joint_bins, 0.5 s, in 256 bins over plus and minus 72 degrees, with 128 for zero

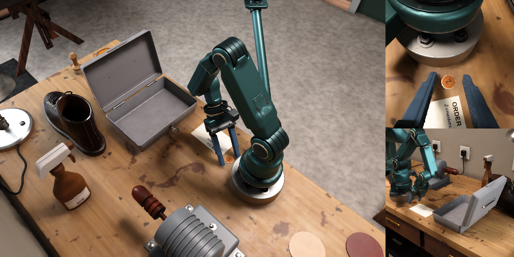R joints 46 35 124 11 56 7, 70 -74 15, -28 52 -81, 88 47 0, 44. Camera 191 413 815, -1 -60 -80, -100 1 1

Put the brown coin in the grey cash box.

128 128 128 128 128 128 63
